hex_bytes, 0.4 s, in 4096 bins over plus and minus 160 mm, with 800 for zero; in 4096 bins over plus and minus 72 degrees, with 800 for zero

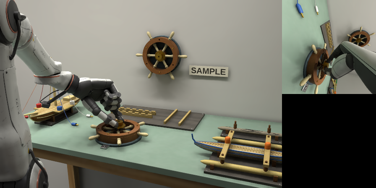R -97 373 994, 66 70 -26, 38 -2 92, 11, tips 22 43 176, 22 86 178, 9 64 89, -15 61 79, -32 59 73. Base. Camera 436, -1 27 96, 100 3 0

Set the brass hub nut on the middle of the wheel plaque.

8047E87CA7FF7BB800FFF800800800800800800800800800800800800800800800800800800
